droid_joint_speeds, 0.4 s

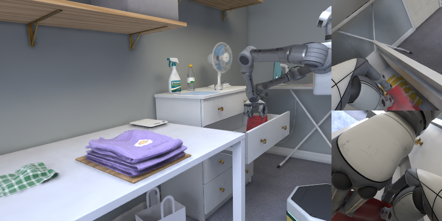R joints 56 60 -72 107 89 -41 -27, 629 -179 164, 0 2 -100, 23 97 2, 0, tips 18 45 132, 26 59 135, 5 60 136, -11 53 131. L joints 102 12 -131 90 38 14 54, 533 -176 164, -4 -2 -100, 23 97 -3, 0, tips 18 -48 132, 27 -61 136, 4 -57 135, -12 -52 132. Torso joints 616. Base. Camera -142 1675 539, 66 -73 -16, -75 -66 -5

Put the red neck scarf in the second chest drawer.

[0.00, -0.15, -0.09, -0.04, -0.28, 0.00, 0.23, 1.00, 0.000, 0.000, 0.000, 0.000, 0.000, 0.000, 0.000, 0.000, 0.000, 0.000, 0.000, 0.000, -0.21, 0.13, 0.07, 0.03, -0.07, -0.04, -0.17, 1.00, 0.000, 0.000, 0.000, 0.000, 0.000, 0.000, 0.000, 0.000, 0.000, 0.000, 0.000, 0.000, 0.000, 0.000, 0.000, 0.000]
